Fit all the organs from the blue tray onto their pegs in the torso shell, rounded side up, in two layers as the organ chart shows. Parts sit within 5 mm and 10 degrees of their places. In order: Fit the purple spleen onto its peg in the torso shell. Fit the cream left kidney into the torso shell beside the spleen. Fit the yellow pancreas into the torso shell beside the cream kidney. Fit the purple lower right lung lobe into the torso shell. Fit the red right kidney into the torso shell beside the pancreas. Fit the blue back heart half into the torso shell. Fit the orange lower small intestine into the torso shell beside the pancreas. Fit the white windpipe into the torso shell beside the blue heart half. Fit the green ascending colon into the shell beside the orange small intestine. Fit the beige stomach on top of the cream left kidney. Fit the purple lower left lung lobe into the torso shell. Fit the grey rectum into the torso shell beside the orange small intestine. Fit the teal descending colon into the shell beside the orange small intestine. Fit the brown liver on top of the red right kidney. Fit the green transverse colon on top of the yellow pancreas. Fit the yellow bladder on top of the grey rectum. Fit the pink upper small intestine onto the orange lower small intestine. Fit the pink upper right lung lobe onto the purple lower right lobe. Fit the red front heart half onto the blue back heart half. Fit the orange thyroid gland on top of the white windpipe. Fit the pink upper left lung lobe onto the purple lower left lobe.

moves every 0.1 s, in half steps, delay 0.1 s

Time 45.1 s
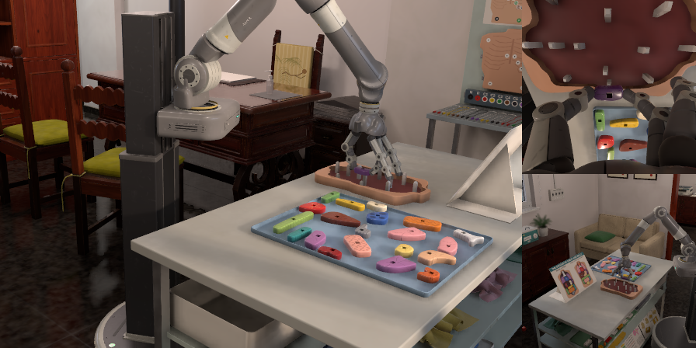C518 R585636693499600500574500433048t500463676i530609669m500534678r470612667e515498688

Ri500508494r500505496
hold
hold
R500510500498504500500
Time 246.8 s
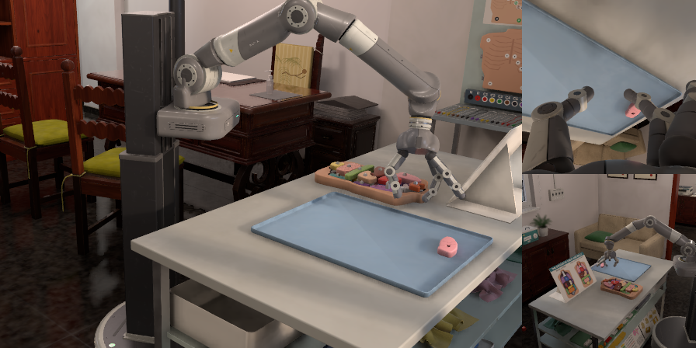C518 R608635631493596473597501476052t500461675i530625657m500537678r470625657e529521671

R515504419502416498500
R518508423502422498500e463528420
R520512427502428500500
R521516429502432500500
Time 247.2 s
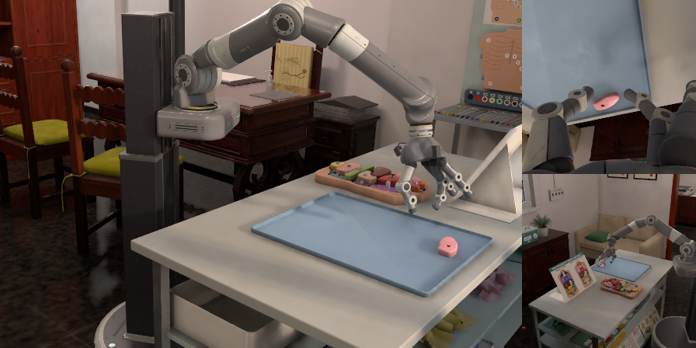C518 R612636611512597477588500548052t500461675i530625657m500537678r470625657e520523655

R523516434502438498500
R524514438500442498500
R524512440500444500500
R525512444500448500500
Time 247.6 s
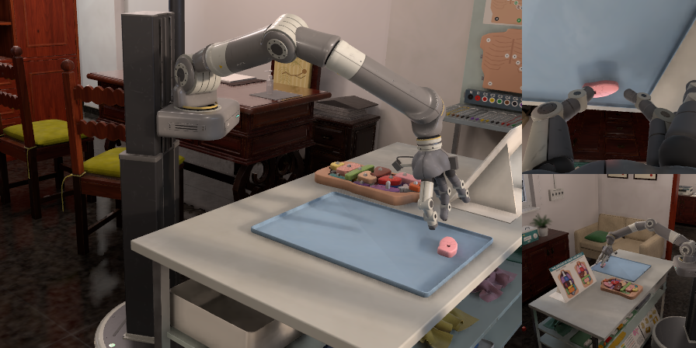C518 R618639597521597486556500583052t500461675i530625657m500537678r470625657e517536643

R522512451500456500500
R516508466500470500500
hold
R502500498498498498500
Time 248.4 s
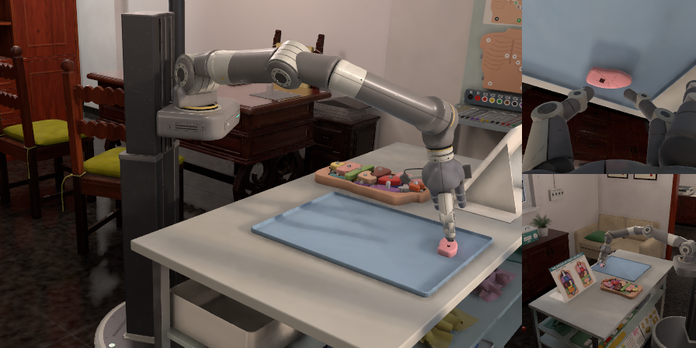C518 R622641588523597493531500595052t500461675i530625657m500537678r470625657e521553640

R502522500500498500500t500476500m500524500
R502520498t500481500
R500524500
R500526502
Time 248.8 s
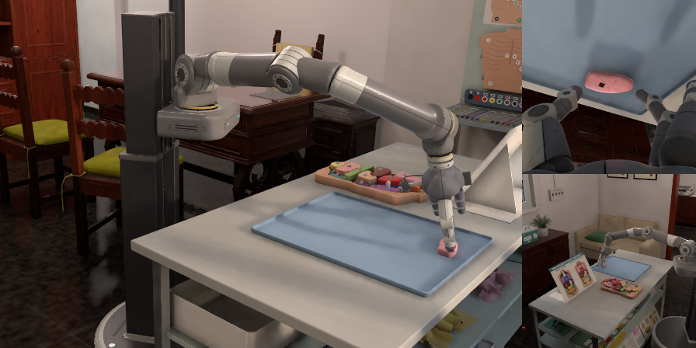C518 R622646588523597493530500595098t500439676i530625657m500561678r470625657e522556640

R500522500
R500516500
hold
hold
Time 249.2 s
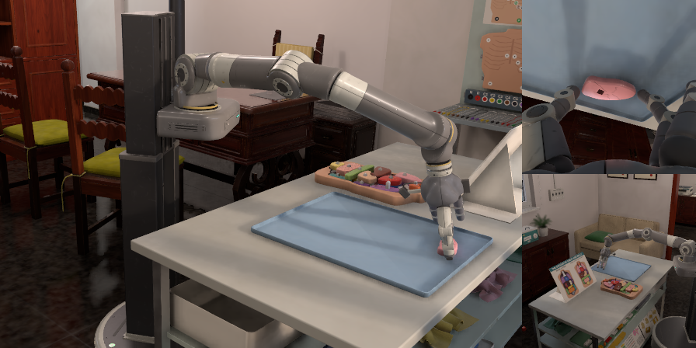C518 R622651588523597493530500595103t500436676i530625657m500562678r470625657e522559640

R500500500
hold
Rt500507500m500496500
Rm500495500
R500500500m500495500
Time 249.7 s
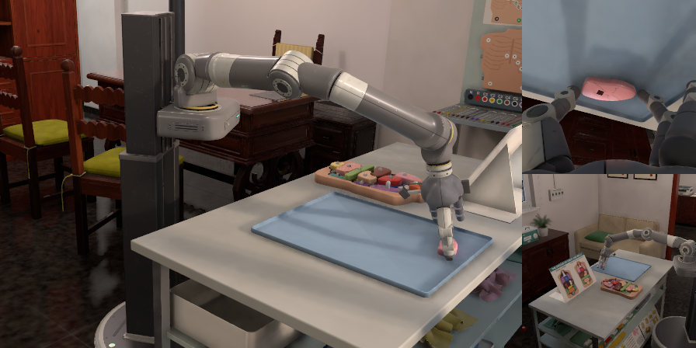C518 R622651588523597493530500595098t500439676i530625657m500560678r470625657e522559640

Rt500497500m500499500
Rt500502500i500498502m500492500r500498502
Rt500508500i500493506m500483500r500494505
Rt500514500i500493506m500477499r500493506
R500498500i500492506m500480499r500492506
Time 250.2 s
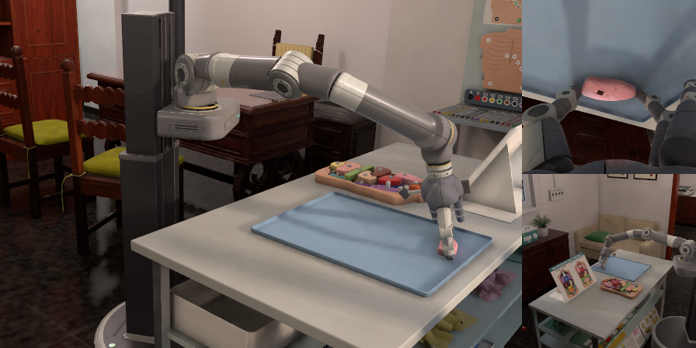C518 R622651588523597493530500595093t500440676i530621660m500556678r470621660e522559640

R498494500t500516499i500492506m500478498r500492506
R498486500i500492506r500492506
R499474504500502500500i500492505r500492505
R498458514500506500500i500492505r500492505
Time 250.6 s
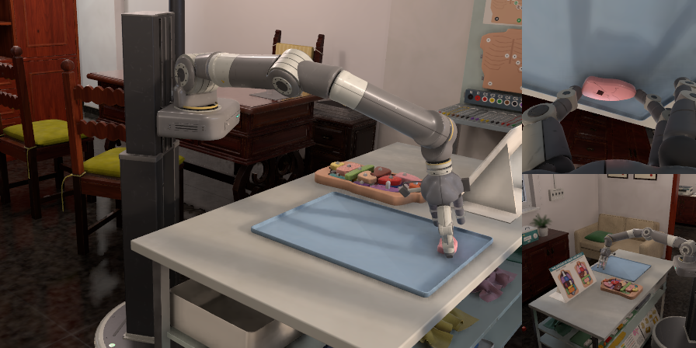C518 R622649589523597493530500595092t500441676i530611668m500556678r470612667e522558640

R498444527500512500500i500492505r500492505
R491444554500526500500i500492505r500492505e481414509
R488452578500538500500i500493504r500492504e481402521
R485468597500544502500e496400549
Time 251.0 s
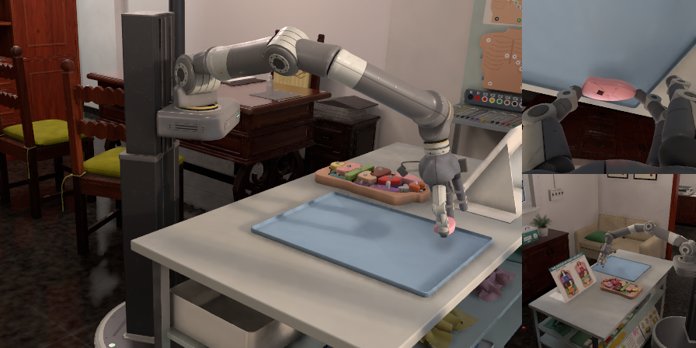C518 R621638597523597489544500590092t500441676i530601674m500556678r470602673e519544641

R484484607500550502500r500495502e511412565
R483496611500552502500e516428571
R481500614502554500500
R481500614502556500500
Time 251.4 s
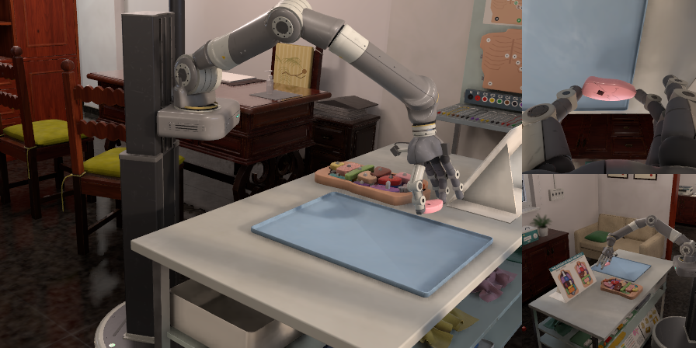C518 R617635620517597481574500567092t500441676i530599675m500556678r470596676e520524653

R483500615500556502500
R483500615500556502500
R483500615500556502500
R483500613500556502500
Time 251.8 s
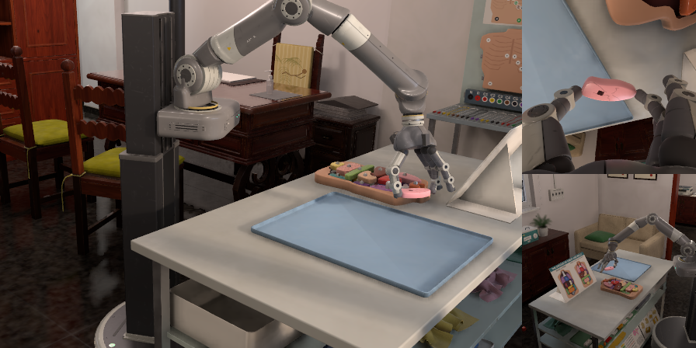C518 R613635642510597477594499535092t500441676i530599675m500556678r470596676e524515671

R483502615502554502500
R483506611502552500500
R485506601500550500500e517502552
R487506582500542502500
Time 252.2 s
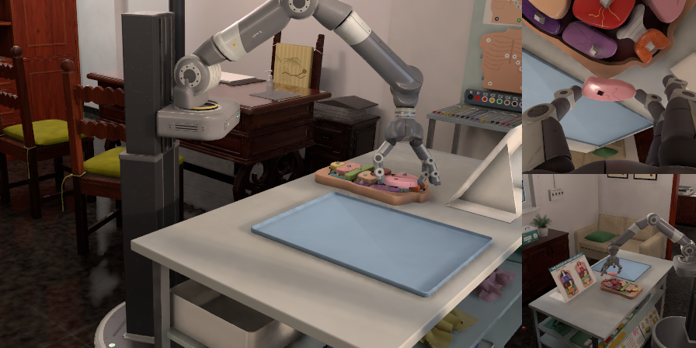C518 R608636669499597475599499489092t500441676i530599675m500556678r470596676e528512687

R490504560500530502500
R493502535500516502500
R498500514
hold
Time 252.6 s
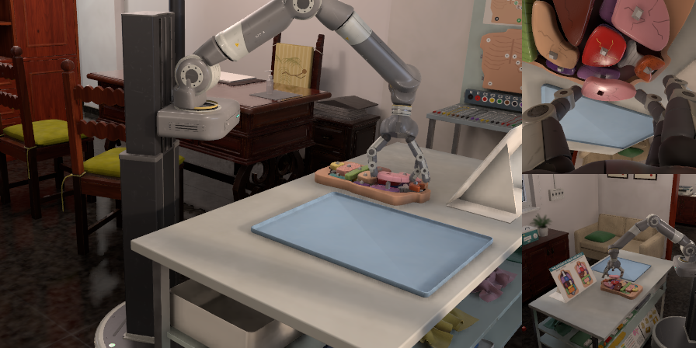C518 R606637681493597476595500470092t500441676i530598675m500556678r470596676e530513694

R502500500502500500500
hold
Ri500502498m500477498r500503499
Ri500508495r500509496
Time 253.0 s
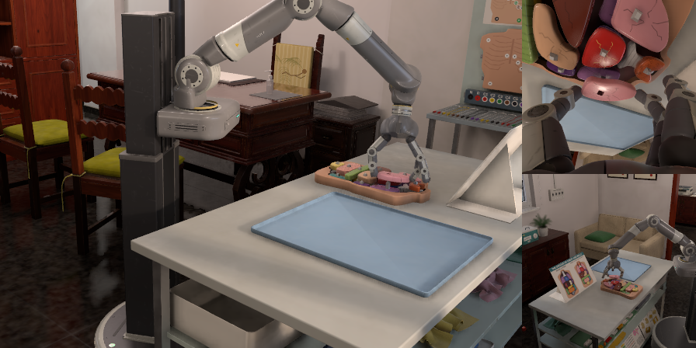C518 R606637681493597476595500470092t500441676i530598675m500556678r470596676e531513694

Rr500509495
Ri500508495r500508495
Ri500508495r500508495
Ri500508495r500508495
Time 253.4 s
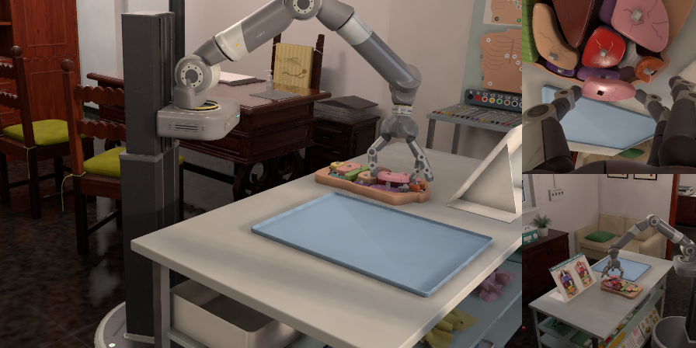C518 R606637681493597476595500470092t500440676i530607670m500556678r470606670e531513694

Ri500508494r500508495
Ri500508494r500508494
Ri500508494r500508494
hold
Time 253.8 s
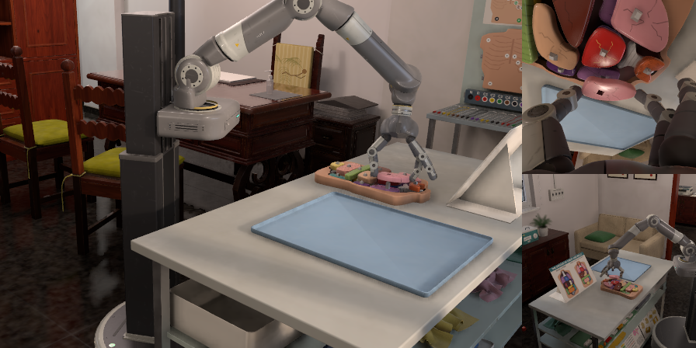C518 R606637681493597476595500470092t500441676i530617663m500556678r470616664e531513694

hold
R500502500500502500500
R502506500
R502510500
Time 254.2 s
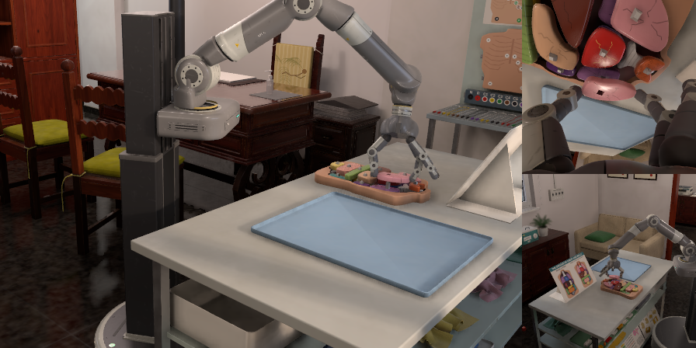C518 R606637681493597477595500469092t500441676i530621660m500556678r470620661e531513694

R500510500
R498510500
R498512500
R500512500
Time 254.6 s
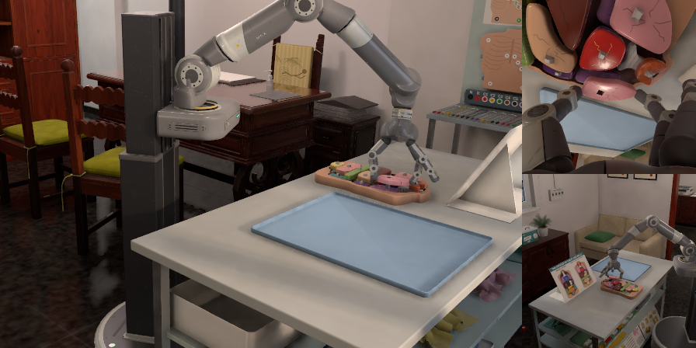C518 R606640681493597476595500469092t500441676i530621660m500556678r470620661e532514694

R500512500
R500510500
R500510500
R500510500
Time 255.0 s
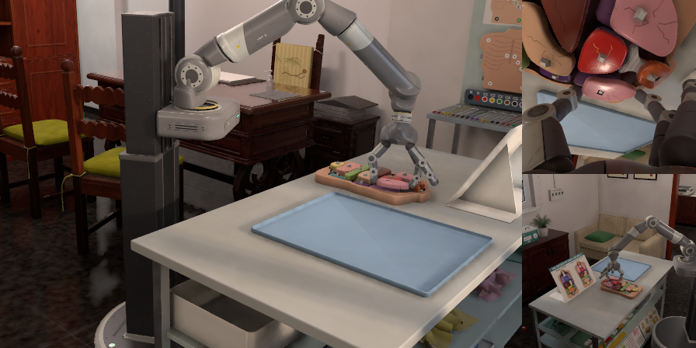C518 R606642681493597476595500469092t500441676i530621660m500556678r470620661e533516694

R500508500
hold
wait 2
R500502502t500508500i500502498m500488500r500503498
Rt500499500i500499500m500499500r500499500
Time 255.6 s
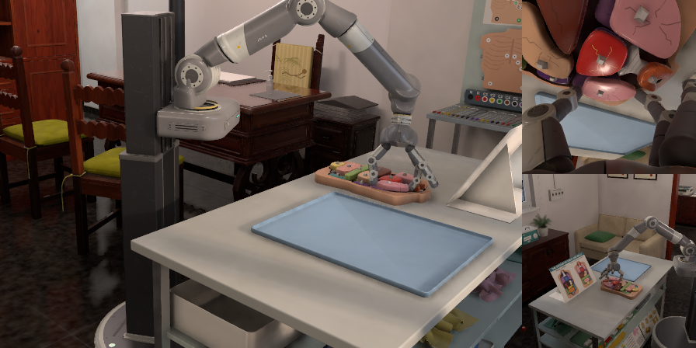C518 R607644681493597476595500469092t500441676i530621660m500556678r470620661e533517694

R500500500t500498500i500499500m500501500r500499501
R500498500t500498500i500500501m500503500
Rt500497500m500504500
Rt500497500
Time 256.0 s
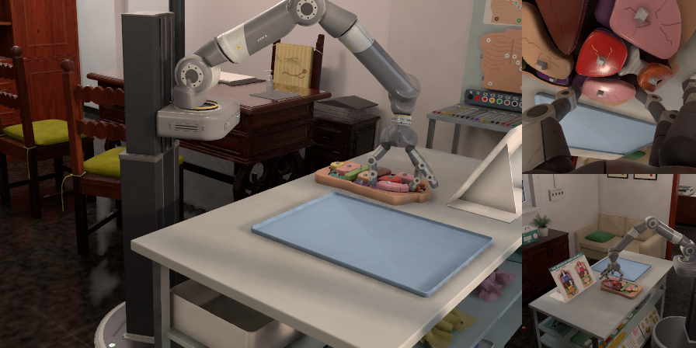C518 R607644681493597476595500469096t500438676i530622659m500558678r470620661e533517694

Rt500498500i500499500
Ri500502498r500502498
R500498500i500505496r500503497
R500492500i500505496m500501500r500503497
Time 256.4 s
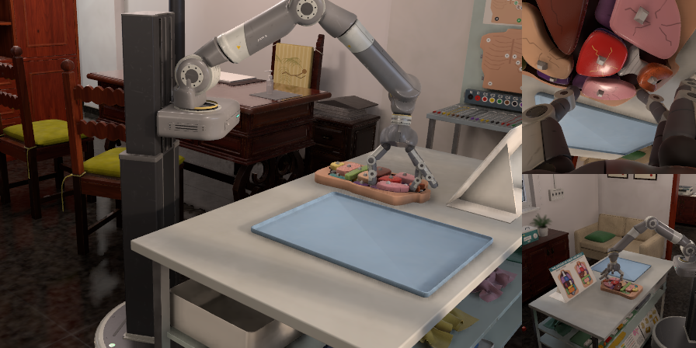C518 R607644681493597477595500469101t500436676i530619662m500561678r470621661e533517694

R500482500i500504496r500503498
R498470500i500501499
R500462500i500502498
R500462500
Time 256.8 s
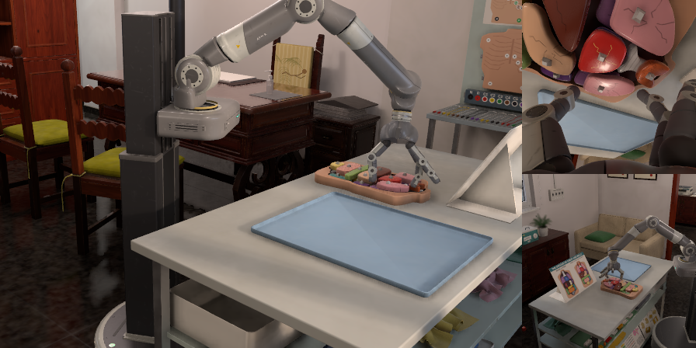C518 R606640681493597476595500469102t500436676i530622659m500561678r470625657e532514694

R500470500
R500484500
hold
hold
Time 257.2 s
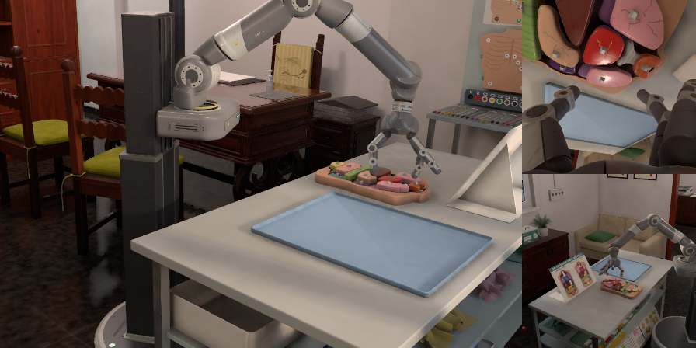C518 R606634681493597477595500469102t500436676i530623659m500561678r470625657e530511694

hold
R499472508504500497500t500496500m500504500
R501442520508500497500
R502414530510500497500
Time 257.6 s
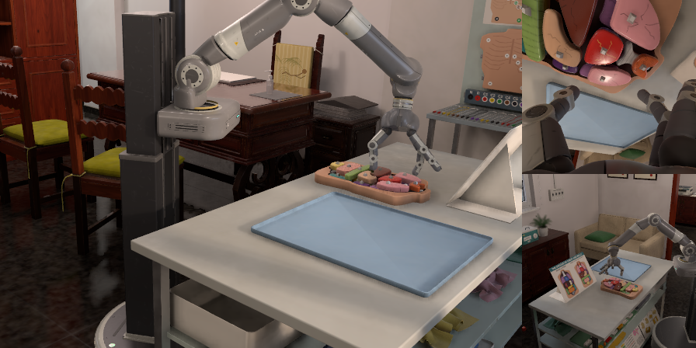C518 R607630682494597478595499469105t500435676i530623659m500563678r470624657e528510694

R505400538514500496500
R506404546518500496500
R505420552522502495500
R505454552522502495500
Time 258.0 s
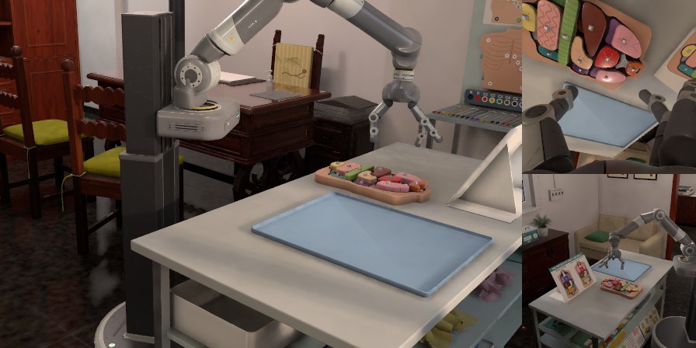C518 R608609692498599489595499469109t500433676i530623659m500565678r470624657e520501694

R504484544518500496500e490494483
R503498526
R501500506504500499500
hold
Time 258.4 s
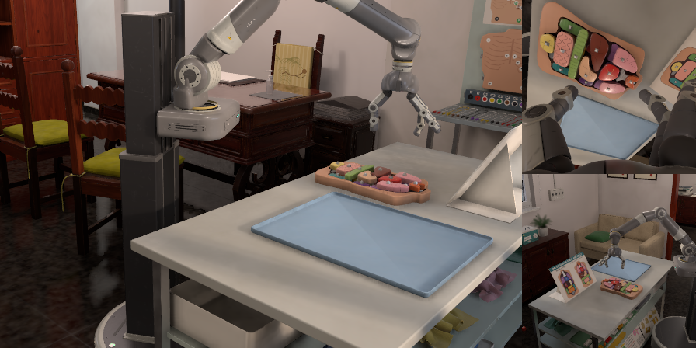C518 R608605700500600499595500469109t500433676i530623659m500565678r470624657e517499692

hold
hold
hold
hold
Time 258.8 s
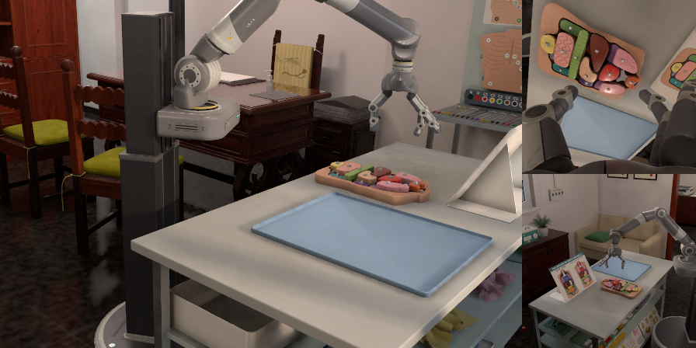C518 R608606700500600500595500469109t500433676i530623659m500565678r470624657e517499692

R500500500
hold
hold
hold
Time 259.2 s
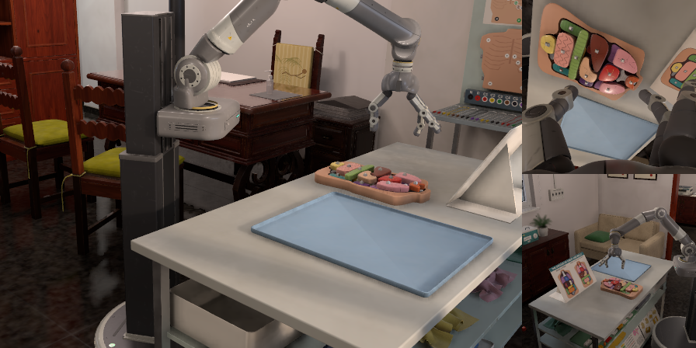C518 R608606700500600500595500469109t500433676i530623659m500565678r470624657e517499692

done
